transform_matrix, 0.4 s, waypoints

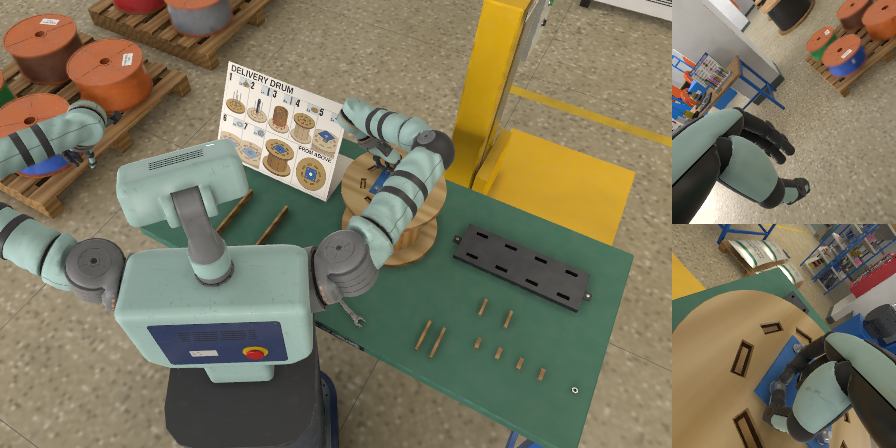R 465 -363 195, 0 0 -100, -49 -87 0, 2, tips 15 28 90, 15 49 92, 6 37 56. L 398 377 348, 0 0 -100, -41 -91 0, 27, tips 13 -20 104, 18 -59 105, 3 -59 105. Base. Camera -466 -208 1289, 57 -1 -82, -3 -100 -1
right matrix: 0.869 -0.494 0.003 0.465 -0.494 -0.869 0.002 -0.363 0.001 -0.003 -1.000 0.195; gripper: 0.002; thumb: 0.015 0.028 0.090; index: 0.015 0.049 0.092; middle: 0.006 0.037 0.056
left matrix: 0.913 -0.409 0.004 0.398 -0.409 -0.913 -0.001 0.377 0.004 -0.001 -1.000 0.348; gripper: 0.027; thumb: 0.013 -0.020 0.104; index: 0.018 -0.059 0.105; middle: 0.003 -0.059 0.105
base: 0.000 0.000 0.000

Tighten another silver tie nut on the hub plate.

right matrix: 0.170 -0.985 0.002 0.468 -0.985 -0.170 0.000 -0.362 0.000 -0.002 -1.000 0.195; gripper: 0.000; thumb: 0.015 0.033 0.088; index: 0.016 0.042 0.088; middle: 0.006 0.037 0.054
left matrix: 0.913 -0.409 0.003 0.398 -0.409 -0.913 -0.001 0.376 0.003 0.000 -1.000 0.348
